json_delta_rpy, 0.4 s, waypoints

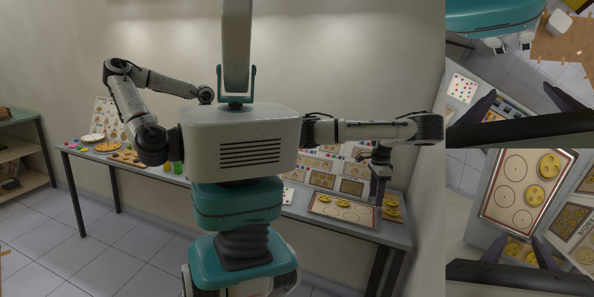R 100 -648 68, -5 -10 -99, 90 -44 0, 66. L 300 41 244, 0 0 -100, 0 100 0, 128. Base. Camera -664 246 688, 89 -25 -38, -27 -96 1

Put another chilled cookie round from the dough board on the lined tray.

{"right": {"position": {"x": 12.4, "y": -111.7, "z": -12.9}, "rotation": {"roll": 1.3, "pitch": -0.6, "yaw": 7.2}}, "left": {"position": {"x": 0.0, "y": -0.1, "z": -0.3}}, "base": {"forward": 0.0, "left": 0.1, "turn_left": 0.0}}
